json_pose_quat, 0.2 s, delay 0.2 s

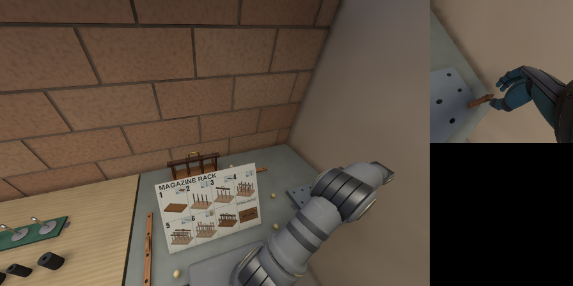R 221 -571 169, 2 -5 -100, 27 -96 5, 27, tips 12 20 104, 20 59 105, 5 59 105. Base. Camera 22 134 720, 76 -22 -61, -28 -96 0
{"arm": {"position": [0.221, -0.571, 0.169], "rotation": [0.025, 0.991, 0.135, 0.005], "gripper": 0.027, "thumb": [0.012, 0.020, 0.104], "index": [0.020, 0.059, 0.105], "middle": [0.005, 0.059, 0.105]}, "base": [0.000, 0.000, 0.000]}

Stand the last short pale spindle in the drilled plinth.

{"arm": {"position": [0.220, -0.570, 0.133], "gripper": 0.026, "thumb": [0.013, 0.021, 0.104], "middle": [0.005, 0.058, 0.105]}}
